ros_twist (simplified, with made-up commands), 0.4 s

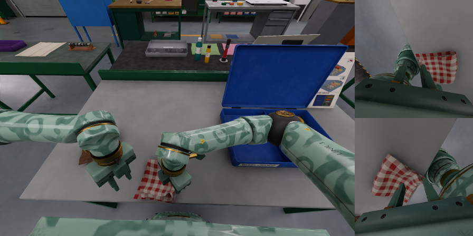R 245 22 81, -14 4 -99, -78 -62 9, 46. L 234 181 129, -27 -2 -96, 79 -58 -21, 34. Base. Head 2 50. Camera 137 3 565, 64 2 -77, 4 -100 0

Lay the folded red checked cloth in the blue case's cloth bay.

right_twist: {linear: {x: 0.016, y: 0.002, z: -0.007}, angular: {x: 0.06, y: -0.14, z: 0.66}}
right_gripper: {position: 0.052}
left_twist: {linear: {x: 0.017, y: 0.062, z: 0.000}, angular: {x: -0.06, y: -0.01, z: -0.71}}
left_gripper: {position: 0.034}
cmd_vel: {linear: {x: 0.000, y: 0.000}, angular: {z: 0.000}}
head: {pan: 0.00, tilt: 0.00}
